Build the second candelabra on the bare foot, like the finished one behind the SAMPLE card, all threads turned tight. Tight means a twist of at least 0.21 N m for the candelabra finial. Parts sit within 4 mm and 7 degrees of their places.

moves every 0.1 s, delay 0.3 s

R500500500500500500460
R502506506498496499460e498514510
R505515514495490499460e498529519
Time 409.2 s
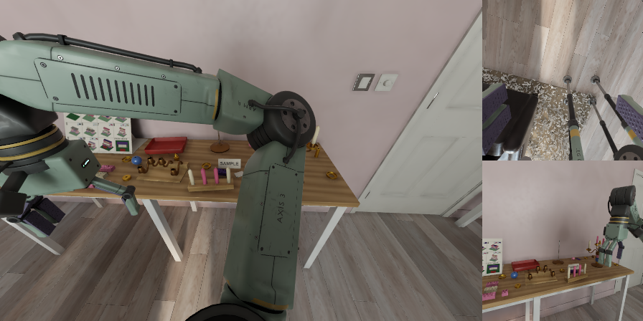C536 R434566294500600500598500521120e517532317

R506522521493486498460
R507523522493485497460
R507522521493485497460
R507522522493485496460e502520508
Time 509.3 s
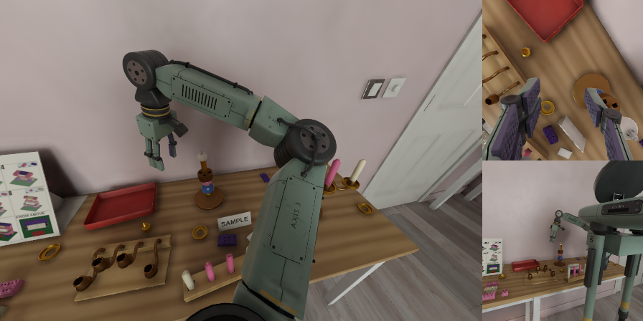C536 R438578350485599506534500594055e528548322

R473546481499483495500e473518514
R473545482500483495500e471517513
R474543483500483496500e471516511
R476540484500484496500
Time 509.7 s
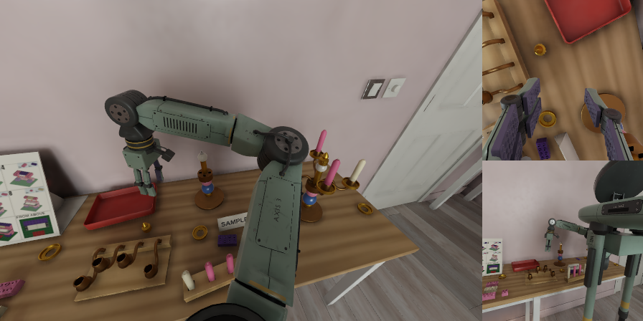C536 R427598342491600501509500600055e518555328

R481533486501487496500
R487522491501491498500
R493511495
R498504499500499500500
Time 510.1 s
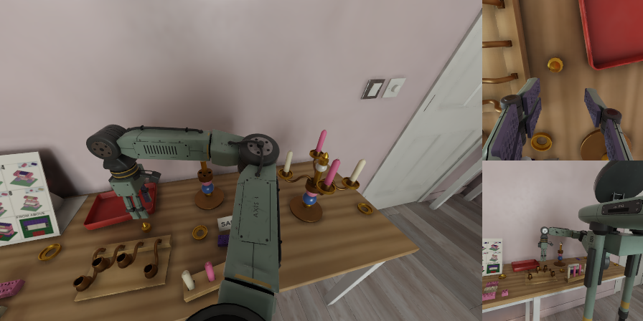C536 R417614336498600499487500599055e508560332

R500500500
hold
hold
R500500500
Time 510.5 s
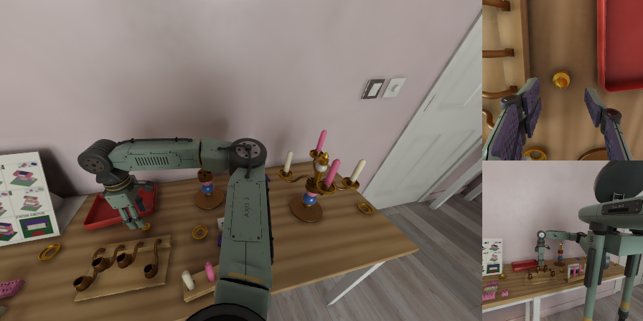C536 R413620333500600500479500598055e504563333

R500507500500500500485
R500519499
R500529499e501511502
R500532499
R500527499
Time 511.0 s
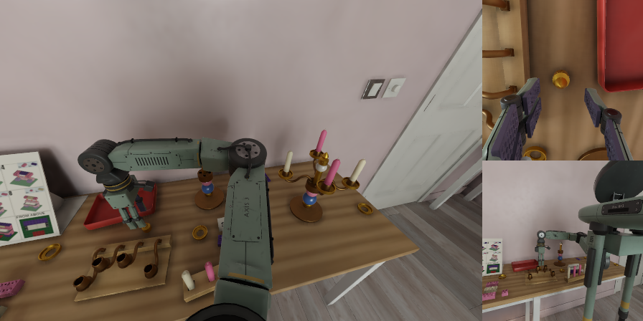C536 R413621333500600500479500598055e504564333

R500519500
R500510500
R501505500
hold
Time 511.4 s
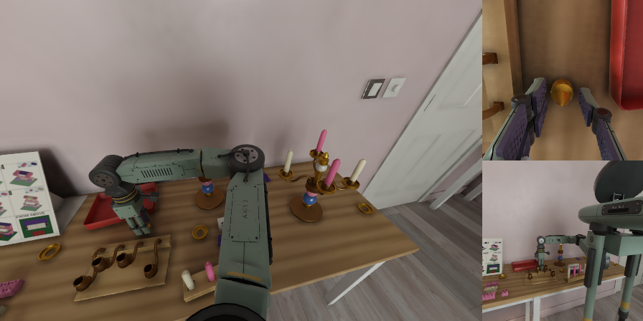C536 R413634333500600500479500598040e503570334

R500500500
R500499500500500500477
hold
R500500500
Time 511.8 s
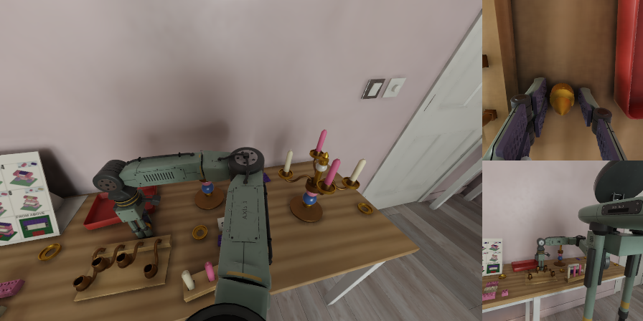C536 R413636333500600500479500598040e504571334

hold
hold
hold
hold
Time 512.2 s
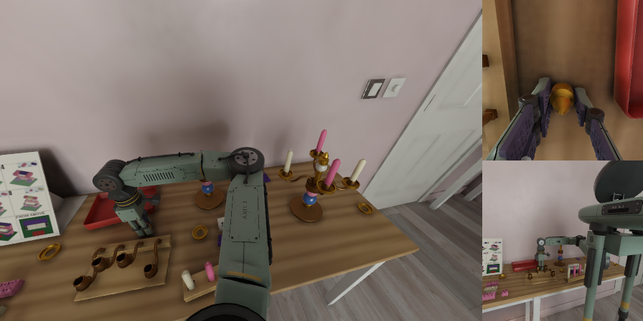C536 R413636333500600500479500598026e504571334

hold
hold
hold
R499500500
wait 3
R502488502
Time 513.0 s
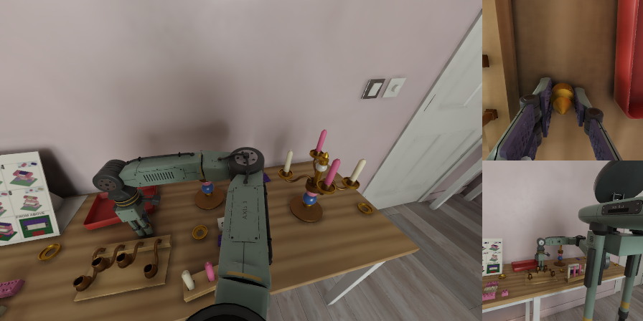C536 R413636333500600500479500598026e503571334

R505475503500499500500
R511468506500493500500e512483496
R515469508500487500500
R518470510500484500500
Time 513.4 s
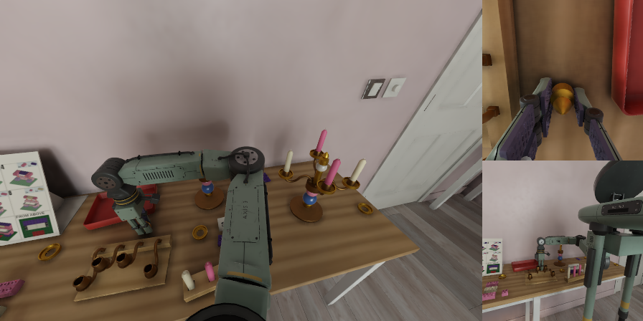C537 R414633333500600500479500598026e504570334

R518470510499482500500
R519469510500481500500
R518469510500481499500e514488495
R518469510500481499500e512488495
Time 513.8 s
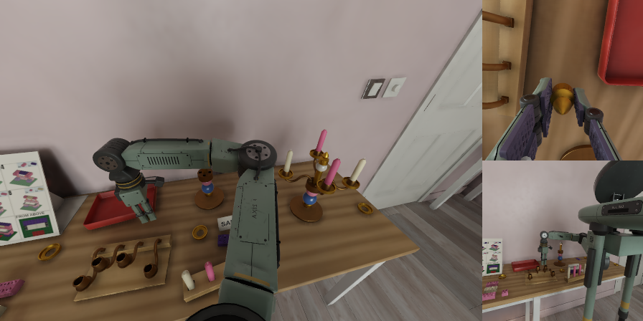C536 R420619337500600500460500592026e510565332

R518470509500482500500e512491495
R518471509500482500500e512493495
R518469510500481500500e510492495
R518469510500481499500e509486493
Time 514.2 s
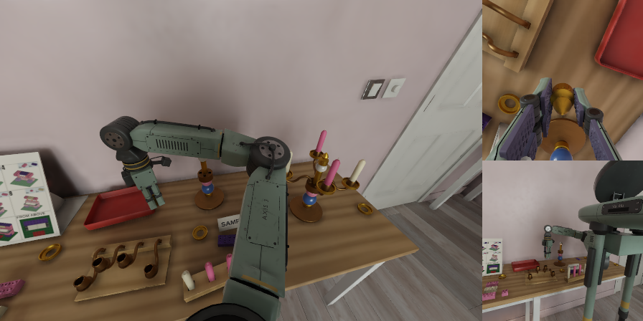C536 R429605341499600500434500575026e518560330

R518469510500481499500e511477489
R518469510500481500500e510480490
R518469510500481500500e508488493
R519470511500481500500e507493495
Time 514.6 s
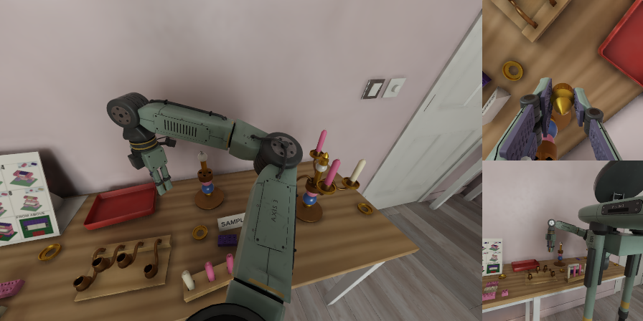C536 R437592345500600500416500554026e522554326

R520470511500481500500
R521472511500481500500e506491494
R523475513501481499500e510484489
R526479514501482499500e512487489
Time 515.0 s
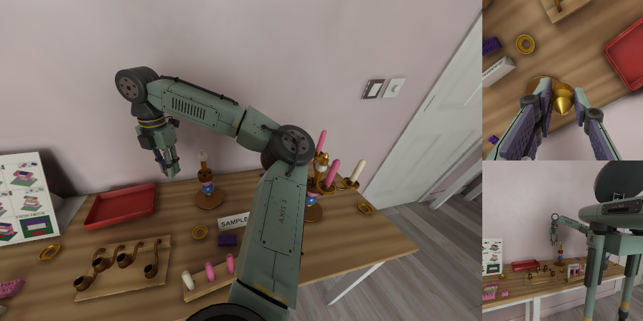C536 R444580349499600500405500532026e525551324

R528484515500482500500e512497493
R530491517500482500500e514501494
R529498516500483500500e516496490
R523501512500486500500e514497491
